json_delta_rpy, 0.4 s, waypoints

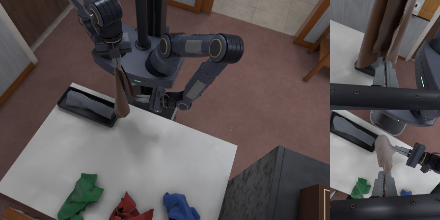R 341 75 1267, 0 0 -100, -53 85 0, 2. L 303 123 994, 14 -94 -31, -96 -21 21, 2. Base. Camera 799 403 1940, -45 -13 -88, -36 93 5

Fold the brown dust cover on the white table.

{"right": {"position": {"x": 1.6, "y": -3.0, "z": -15.9}, "rotation": {"roll": -0.1, "pitch": -0.4, "yaw": -14.5}, "grip": 0.00}, "left": {"position": {"x": 5.9, "y": 25.4, "z": 5.5}, "rotation": {"roll": 7.3, "pitch": -3.7, "yaw": -4.3}, "grip": 0.00}, "base": {"forward": 0.1, "left": 0.1, "turn_left": 0.0}}
